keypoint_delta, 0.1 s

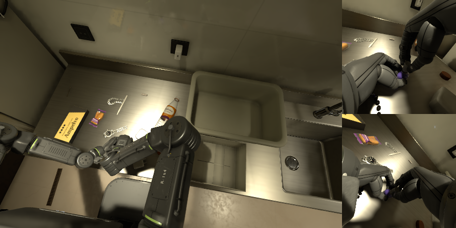R -186 803 167, 3 100 4, 6 -4 100, 7, tips 13 27 104, 20 47 105, 5 47 106, -9 37 47, -19 35 42. L -190 847 170, 81 59 -5, -6 0 -100, 15, tips 14 -23 105, 20 -51 106, 5 -51 105, -9 -36 47, -18 -35 43. Base. Camera 1666, 4 92 38, 100 -5 0

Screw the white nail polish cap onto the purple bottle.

R500500500500501495501500504t500499500i500501500m500501500r500500500l500500500 L500500500500499515498499485t501489497i499506498m500504498r500501500l500500500 B500500500
